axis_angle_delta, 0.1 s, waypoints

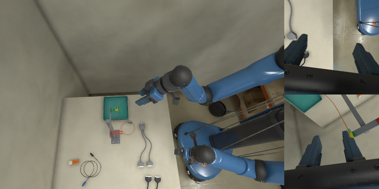R 652 -270 449, 59 -11 -80, 47 86 22, 44. L 456 1 181, 4 -11 -99, -92 37 -8, 94. Camera 760 -9 1117, -16 -38 -91, -96 26 6

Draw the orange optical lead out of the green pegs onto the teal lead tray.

right position: 1.6 1.0 1.0; rotation: -0.58 0.13 0.80 8.8
left position: 0.0 0.0 0.0
